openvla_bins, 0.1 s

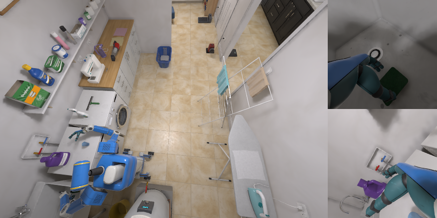R -1090 360 1310, -35 80 -48, -92 -18 35, 96, tips 15 -12 123, 21 106 124, 4 106 125. L -1236 1146 1498, -11 2 99, 8 -100 3, 78, tips 15 -1 124, 21 -94 126, 4 -94 125. Base. Camera 2363, -5 -38 -92

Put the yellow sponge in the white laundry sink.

128 128 128 128 128 128 255 128 128 128 128 128 128 128 128 128 134 128 111 138 128 136 206 128 128 128 128 128 128 128 128 128 128 128 128
